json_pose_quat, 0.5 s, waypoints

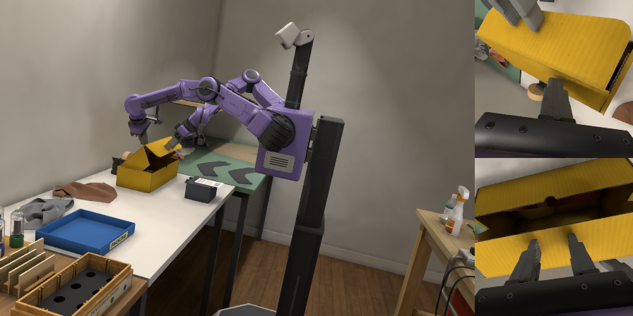R 566 -95 185, 61 1 -79, -1 100 1, 43. L 649 1 201, 1 -59 -81, -2 81 -59, 0. Base. Camera -62 1491 554, 19 -96 -22, -96 -22 17
{"right": {"position": [0.566, -0.095, 0.185], "rotation": [0.323, -0.002, 0.946, 0.005], "gripper": 0.043}, "left": {"position": [0.649, 0.001, 0.201], "rotation": [0.002, -0.012, 0.951, -0.310], "gripper": 0.000}, "base": [0.000, 0.000, 0.000]}

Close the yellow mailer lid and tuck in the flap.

{"right": {"position": [0.569, -0.095, 0.178], "rotation": [0.326, -0.012, 0.945, 0.004]}, "left": {"position": [0.645, 0.001, 0.198], "rotation": [0.002, -0.010, 0.951, -0.310], "gripper": 0.003}}
